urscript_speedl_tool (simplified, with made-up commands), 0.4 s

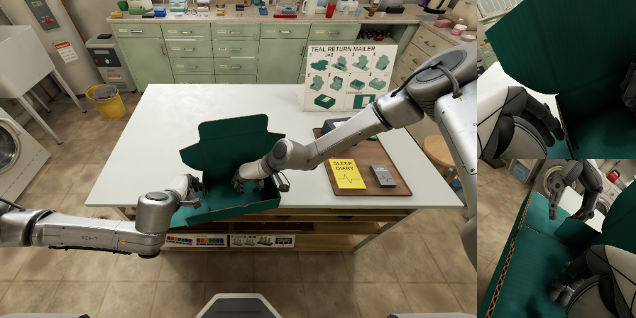R 37 634 386, 3 100 6, -99 2 15, 32, tips 15 26 134, 25 73 134, 6 76 135, -11 77 131. L -134 609 349, 31 94 16, 20 10 -97, 28, tips 15 -31 133, 24 -74 135, 6 -76 134, -11 -74 131. Base. Head 0 50. Camera 1452, 0 77 64, 100 0 0

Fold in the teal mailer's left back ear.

right: speedl(in_tool([-0.001, -0.001, 0.000, 0.00, 0.00, 0.00]), a=5)
right: rq_move(161)
right: set_thumb([0.000, 0.000, 0.000])
right: set_index([0.000, 0.010, 0.003])
right: set_middle([0.000, 0.000, 0.000])
right: set_ring([0.000, 0.000, 0.000])
left: speedl(in_tool([0.115, -0.059, 0.053, 0.76, -0.38, 0.19]), a=5)
left: rq_move(255)
left: set_thumb([0.005, -0.033, -0.010])
left: set_index([-0.002, 0.025, -0.004])
left: set_middle([0.000, 0.020, -0.002])
left: set_ring([0.000, 0.010, 0.000])
set_base([0.000, 0.000, 0.000])
set_head([0.00, 0.00])
